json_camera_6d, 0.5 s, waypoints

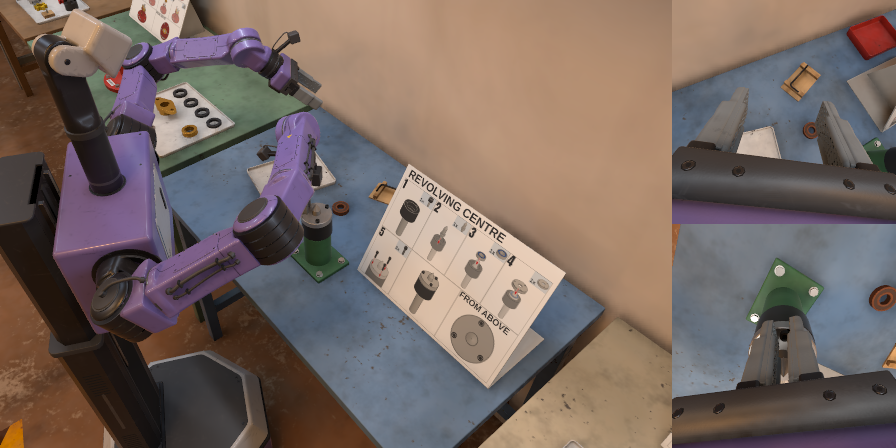R -77 -44 1319, 1 70 71, 18 -70 69, 14. L -52 -328 1426, 77 42 48, 6 71 -70, 68. Base. Camera 1883, -1 -70 -71
{"right": {"position": [-0.077, -0.044, 1.319], "rotation": [-0.983, -0.121, 0.136, 0.182, -0.702, 0.689], "gripper": 0.014}, "left": {"position": [-0.052, -0.328, 1.426], "rotation": [0.637, -0.569, -0.520, 0.059, 0.708, -0.704], "gripper": 0.068}, "base": [0.000, 0.000, 0.000]}

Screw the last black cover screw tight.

{"right": {"position": [-0.073, -0.044, 1.319], "rotation": [-0.833, 0.399, -0.382, -0.553, -0.591, 0.588], "gripper": 0.014}, "left": {"position": [-0.052, -0.328, 1.426], "rotation": [0.637, -0.569, -0.520, 0.059, 0.708, -0.704], "gripper": 0.068}, "base": [0.000, 0.000, 0.000]}
